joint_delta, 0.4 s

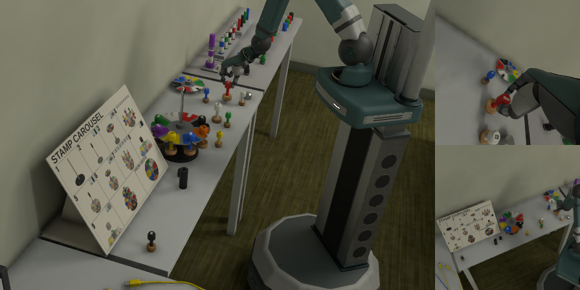R joints 55 38 128 -23 0, 344 -379 86, 0 0 -100, 58 -82 0, 12, tips 15 29 124, 16 66 125, 7 44 71. Torso joints 702. Base. Camera 1073 1408 1071, -31 -77 -55, -95 31 9

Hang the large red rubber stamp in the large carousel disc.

R399444502553499488t501511497i501490498m500500497 B500500500
